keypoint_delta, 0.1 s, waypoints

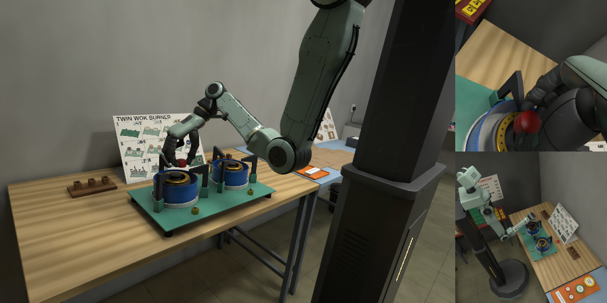R -127 314 837, -1 100 0, -88 -1 -48, 27, tips 20 33 148, 31 79 149, 7 80 150, -13 52 68. Base. Camera 503, 3 30 95, 99 -10 0

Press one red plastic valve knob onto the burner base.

R539530451487500495517500501t501523492i499489496m500487495r500500500 B499500500
